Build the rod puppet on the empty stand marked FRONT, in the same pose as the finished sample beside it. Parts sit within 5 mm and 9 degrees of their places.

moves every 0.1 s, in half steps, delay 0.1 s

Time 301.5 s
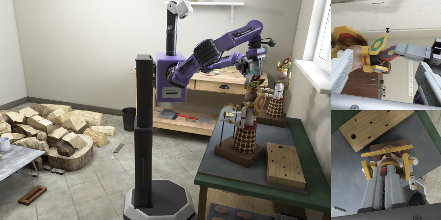C519 R621565574519597483434500425007e547533532 L623567606515515402477404482094e581582734

R498500501
hold
hold
hold
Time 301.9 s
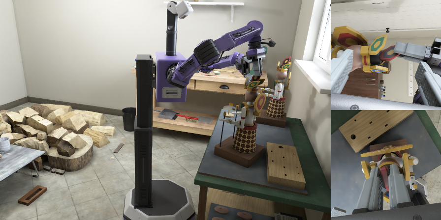C519 R621565574519597483433500426015e548533532 L623566606515515402477404482094e581582734

L475500519
L450500542
L419500571
R499498503 L401498585e447488602
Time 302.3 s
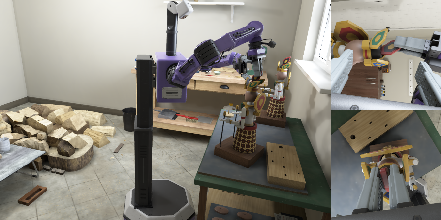C519 R621565574519597483433500426015e548533532 L618567610515515402477404482094e580582738

L404498581e443492593
L420500563e450496573
L453500537
L478502516
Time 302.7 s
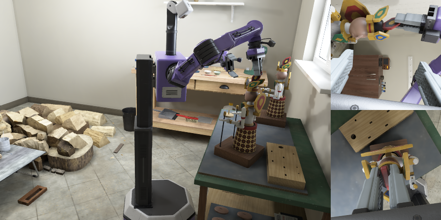C519 R621565574519597483433500426015e548532532 L604566623516515402477404482094e571579754

L494500502
hold
hold
R493478505e502498504
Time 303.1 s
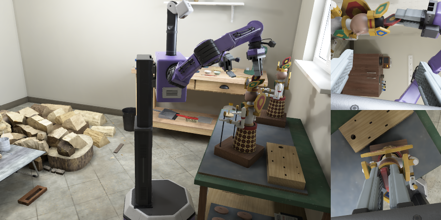C519 R621565574519597483433500426015e548533532 L601566625515515402477404482094e569579756

R490456508e503492507
R482432514502502499500
R474424520504510498535
R448432532509526496500
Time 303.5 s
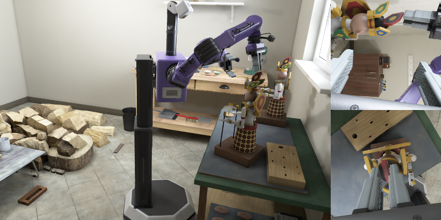C519 R620559575519597483433500426015e548531533 L601566625515515402477404482094e569580756

R424450542515546494500e487494499
R404474551519564494500e488514486
R398494551524578494500
R397508549526584494500
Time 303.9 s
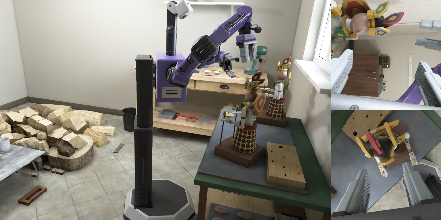C519 R608549582519597486418508443050e545529533 L601566625515515402477404482094e569580756

R397516549526586496500
R393522551527584497500
R391526552523578499500
R404526544518560501500
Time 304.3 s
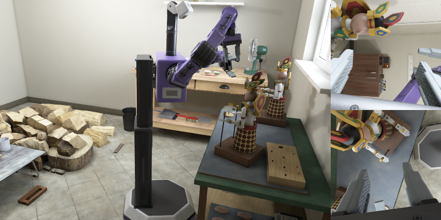C519 R588552592517598493401517498050e544534530 L601566625515515402477404482094e569580756

R423522534512542502500
R453514522507522501500
hold
hold
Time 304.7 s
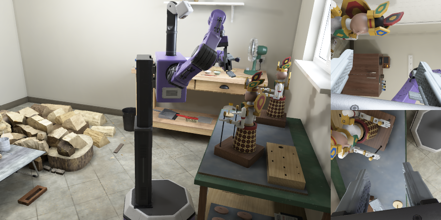C519 R576555597516599495404517522050e544537528 L601566625515515402477404482094e569580756

hold
hold
hold
hold
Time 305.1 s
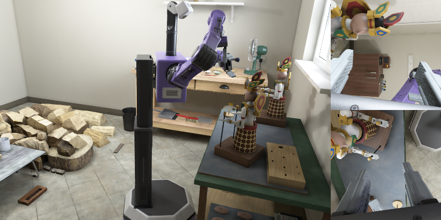C519 R575555597515599496404516523050e544537528 L601566625515515402477404482094e569580756

hold
hold
hold
hold
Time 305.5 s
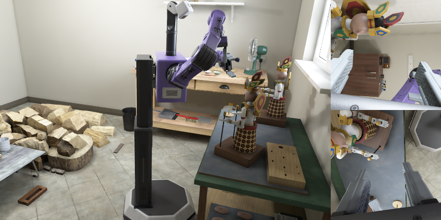C519 R575555597515599496404516523050e544537528 L601566625515515402477404482094e569580756

hold
hold
hold
hold
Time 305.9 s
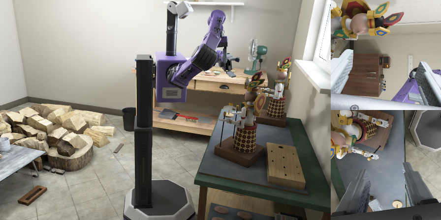C519 R576555597515599496404516523050e544537528 L601566625515515402477404482094e569580756

done
